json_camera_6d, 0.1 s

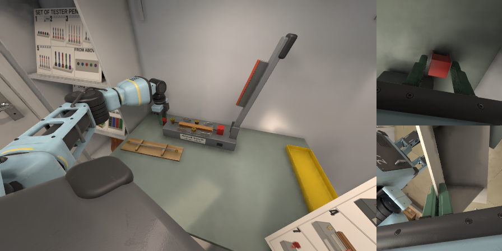R 397 203 70, -47 78 42, 82 21 53, 3. L -151 -33 762, 2 77 63, 29 -61 74, 43. Base. Head 37 39. Camera 483, 0 -78 -63
{"right": {"position": [0.397, 0.203, 0.070], "rotation": [-0.328, -0.594, 0.735, 0.819, 0.209, 0.534], "gripper": 0.003}, "left": {"position": [-0.151, -0.033, 0.762], "rotation": [-0.956, -0.174, 0.238, 0.294, -0.610, 0.735], "gripper": 0.043}, "base": [0.000, 0.000, 0.000], "head": [0.641, 0.681]}

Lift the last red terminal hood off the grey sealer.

{"right": {"position": [0.397, 0.202, 0.069], "rotation": [-0.328, -0.593, 0.735, 0.817, 0.213, 0.536], "gripper": 0.000}, "left": {"position": [-0.151, -0.046, 0.749], "rotation": [-0.956, -0.174, 0.238, 0.294, -0.610, 0.736], "gripper": 0.043}, "base": [0.000, 0.000, 0.000], "head": [0.640, 0.680]}
